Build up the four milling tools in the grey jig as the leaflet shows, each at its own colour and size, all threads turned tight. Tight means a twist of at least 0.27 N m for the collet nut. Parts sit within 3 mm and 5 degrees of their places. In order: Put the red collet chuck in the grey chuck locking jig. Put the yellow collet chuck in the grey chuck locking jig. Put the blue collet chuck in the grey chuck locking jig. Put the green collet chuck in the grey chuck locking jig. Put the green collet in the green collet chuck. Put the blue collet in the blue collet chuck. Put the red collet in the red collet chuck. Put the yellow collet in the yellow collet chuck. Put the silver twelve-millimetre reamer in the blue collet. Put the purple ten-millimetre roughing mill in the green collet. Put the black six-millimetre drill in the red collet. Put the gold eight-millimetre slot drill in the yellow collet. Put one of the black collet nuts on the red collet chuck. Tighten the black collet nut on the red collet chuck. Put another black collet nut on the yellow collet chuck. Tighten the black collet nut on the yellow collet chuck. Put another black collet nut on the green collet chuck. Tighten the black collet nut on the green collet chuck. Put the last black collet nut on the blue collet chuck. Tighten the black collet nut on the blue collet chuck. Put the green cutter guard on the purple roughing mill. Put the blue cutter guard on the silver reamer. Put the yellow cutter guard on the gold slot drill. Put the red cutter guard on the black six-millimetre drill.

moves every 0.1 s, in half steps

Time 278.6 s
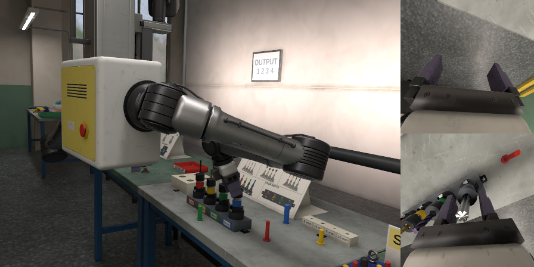C507 R532584520536593512531500405046e568538452 L428586599500600500562500421094e351565592

R506498491500390500500
R505498495500390500500
R507500495500390500500
R509500496500394500500
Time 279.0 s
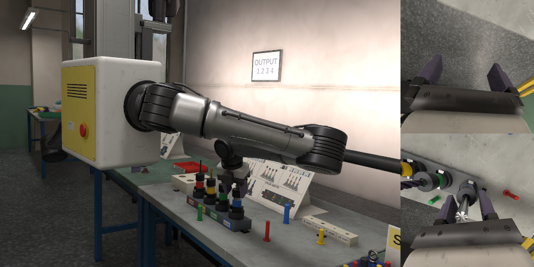C507 R533584518516593534591500458046e570530435 L428586599500600500562500421094e351565592

R509500498500398500500e500456457
R508498501500402500500e503456474
R507498503500406500500e503462493
R508500501500408500500
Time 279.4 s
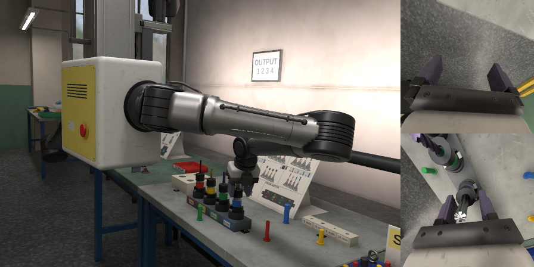C507 R535584518489593536596500529046e570521429 L429587598500600500562500421094e351565592

R506500503500408500500
R505500505500408500500
R505500507500402500500
R505500507500396500500
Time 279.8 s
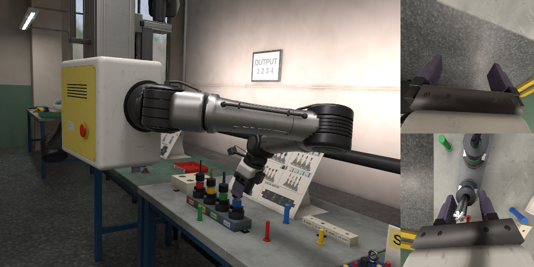C507 R536584519469593520555500584046e571518434 L429587598500600500562500421094e351565592

R502498509500392500500
R500500510500388500500e504496576
R498500510500386500500e501494582
R498500510500386500500e497496581
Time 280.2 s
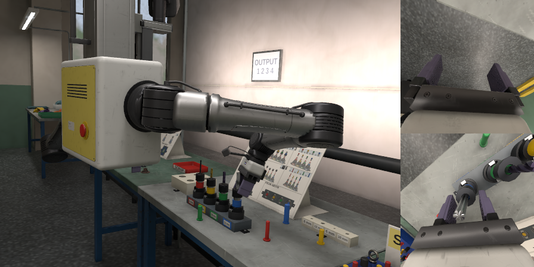C507 R536584521463593491476500597046e572518449 L429587598500600500562500421094e351565592

R497500507500388500500e494496576
R493500507500388500477e490494573
R495500505500416500500e492490555
R498500502500462500500
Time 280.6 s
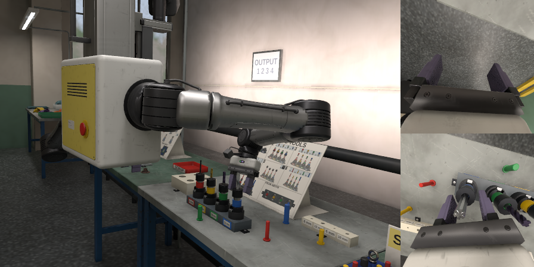C507 R535583523480593468416500554046e571516464 L428586599500600500562500421094e351564591

hold
hold
R500502500500500500500
hold
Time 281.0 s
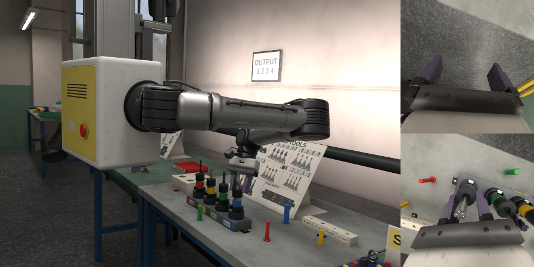C507 R535583522481593467414500551035e571516464 L428586598500600500562500421094e351565592

R502502498500524500500
R505502497502562500500
R505502495502588500500
R505502493500594500500e506508436
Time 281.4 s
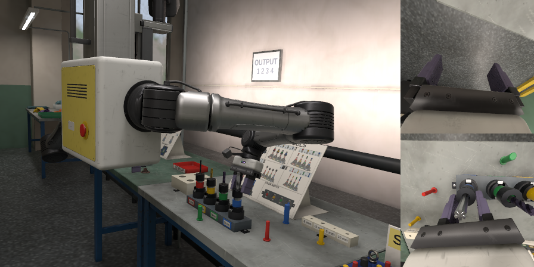C507 R536583522470593477439500579035e572518457 L428587598500600500562500421094e351565592

R503502493500596500500e504502436
R503502493500596500500e503500431
R501502492500596500500e501502431
R500502492500596500500e497502438
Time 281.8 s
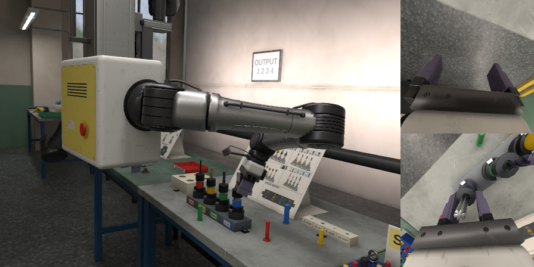C507 R536583520462593501504500600035e572518443 L428587598500600500562500421094e351565591

R500502492500594500500e497496440
R498502491500594500500
R497502493498594500500
R495502493498592500500
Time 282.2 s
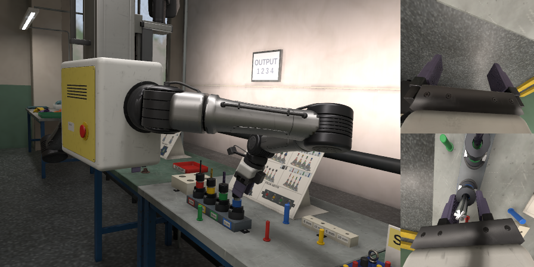C507 R536583519472593525567500574035e571518432 L428586598500600500562500421094e351565592

R495502495500592502500e491526470
R493502497500594502500
R493502497500594502500
R492502499500594502500
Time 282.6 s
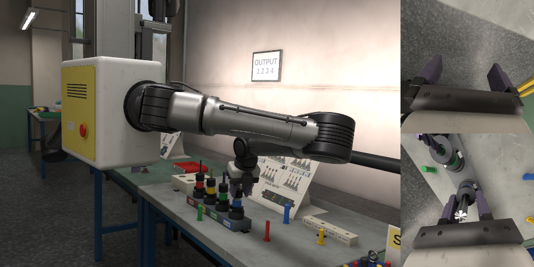C507 R534584518495593537599499515035e570524428 L428587598500600500562500421094e351565592

R492502500500594502500
R492502500500594502500
R493502503500592502500
R493502505502594502500
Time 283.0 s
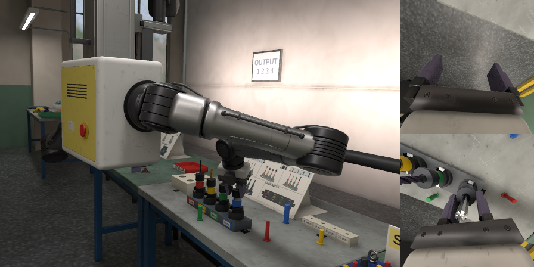C507 R533584518520593532585499448035e570532437 L428586599500600500562500421094e351565592

R493502505502594502500e497530571
R495502507502594502500
R497502507502594502500e489528569
R497502507502594500500e491510570
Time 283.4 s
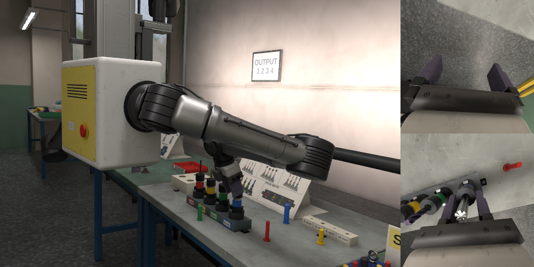C507 R532584520536593511531500405035e568539452 L428586599500600500562500421094e351565592

R499500506502572500511e496490554
R499500504502536500500
hold
hold
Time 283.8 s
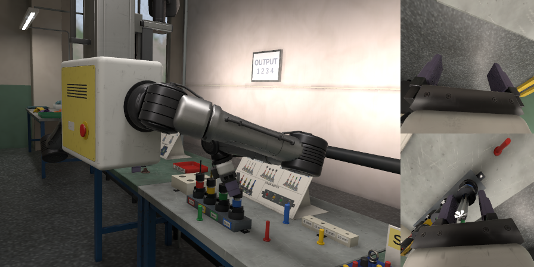C507 R531584520538592499498500400046e568538459 L428587598500600500562500421094e351565592

R500500500
hold
hold
hold
R501500496500452500500e511476474
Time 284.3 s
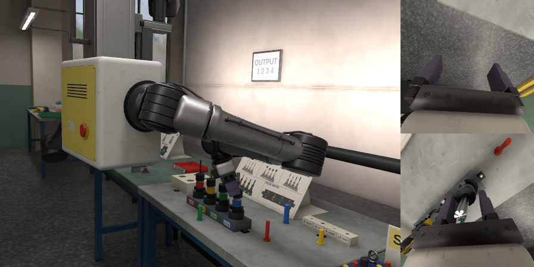C507 R531584521538593501502500400046e568538459 L428586599500600500562500421094e351565592

R501500492500406500500
R504500489500388500500e517454422
R506500489500388500500e512452415
R507500493500386500500e508450412
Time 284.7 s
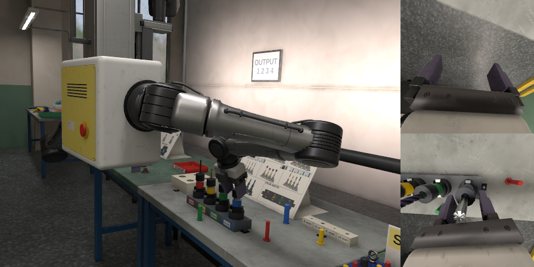C507 R532584518525593528575500434046e571529445 L429587598500600500562500421094e351565592

R507500495500386500500e503454419
R509500498500396500500e500450443
R508498500500404500500e501448464
R508498501500408502500e500456480
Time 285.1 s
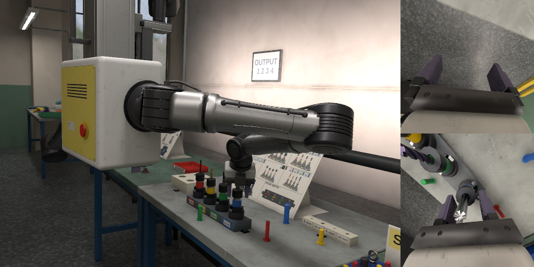C507 R534584518499593538600500504046e571518432 L429586598500600500562500421094e351565592

R508500501500412502500e502460490
R508500501500414500500
R506498503500416500500
R505500505500414500500
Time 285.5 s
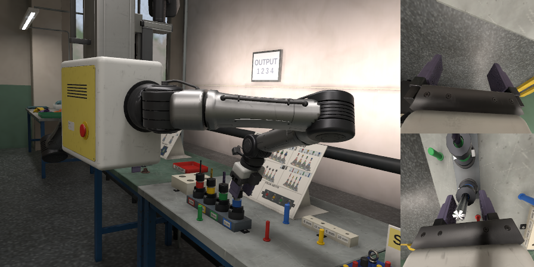C507 R536584518476593529579501562046e572511433 L429586598500600500562500421094e351565592

R505500505500410500500
R503500507502402500500
R502500509502398500500
R502500511500392500500e504502568
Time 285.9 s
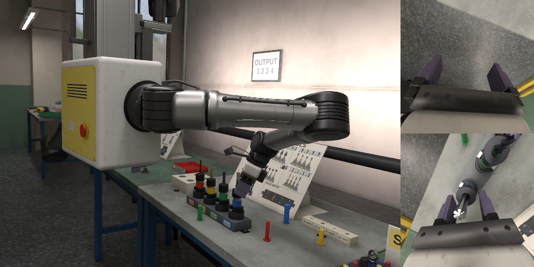C507 R536584520462592507518500598046e572512441 L429587598500600500562500421094e351565592

R500500510500388500500e501496580
R498500510500386500500e495500580
R497500507500386500500e494498578
R493500507500388500500e492494578
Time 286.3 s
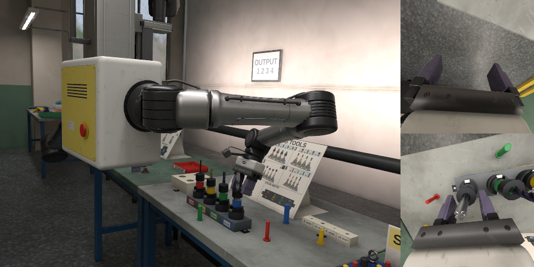C507 R536584522470592476438500579046e572512458 L428587598500600500562500421094e351565592

R495502507500398500477e490494565
R497500504500438500500
hold
R500500498
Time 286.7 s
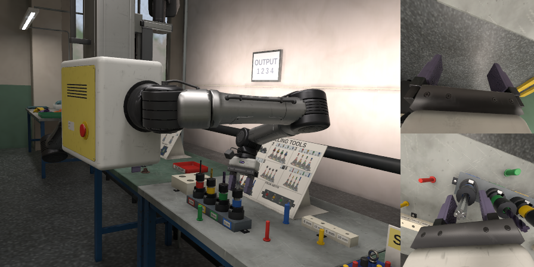C507 R535584522481592467414500550044e570511467 L428586598500600500562500421094e351565592

hold
R500500502502500500500
hold
hold
